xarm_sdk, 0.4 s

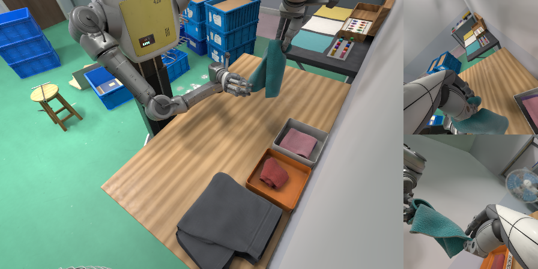R 552 149 1074, 95 33 0, 31 -89 33, 12, tips 16 37 134, 25 64 135, 7 66 135, -11 65 132. L 611 223 1230, -2 -16 -99, 48 -87 13, 4, tips 17 -42 133, 24 -60 134, 6 -64 136, -11 -58 132. Base. Camera 955 -396 1601, -51 36 -78, 64 76 -7
right.set_servo_cartesian([552.3, 148.5, 1073.8, 89.5, -70.9, 109.5])
right.set_gripper_position(99)
right.move_thumb(16.3, 36.7, 134.1)
right.move_index(24.6, 64.0, 134.8)
right.move_middle(6.6, 66.0, 134.8)
right.move_ring(-11.3, 64.6, 131.7)
left.set_servo_cartesian([611.0, 223.2, 1230.3, 172.4, 5.6, 27.9])
left.set_gripper_position(34)
left.move_thumb(17.1, -41.7, 133.4)
left.move_index(24.2, -59.8, 134.5)
left.move_middle(6.4, -64.2, 135.8)
left.move_ring(-11.0, -58.5, 132.0)
base.move(0.0, 0.0, 0.0)

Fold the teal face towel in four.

right.set_gripper_position(0)
right.move_thumb(17.4, 53.8, 128.4)
right.move_index(23.4, 54.0, 132.4)
right.move_middle(6.6, 61.7, 133.3)
right.move_ring(-11.3, 59.0, 131.8)
left.set_servo_cartesian([611.0, 223.5, 1230.4, 172.4, 5.6, 28.0])
left.set_gripper_position(0)
left.move_thumb(18.1, -56.5, 127.8)
left.move_index(23.6, -53.4, 132.4)
left.move_middle(6.1, -56.7, 132.5)
left.move_ring(-11.0, -56.7, 131.3)
